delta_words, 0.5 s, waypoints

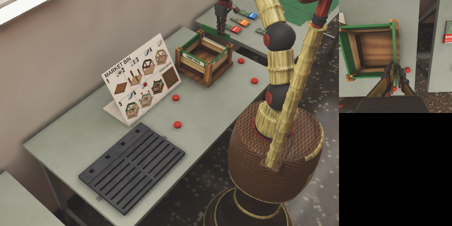R 284 1276 1735, 3 100 -2, 63 0 78, 7. Base. Camera 2306, 0 75 67, 100 0 0

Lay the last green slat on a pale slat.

R down 13 away 2 close 7
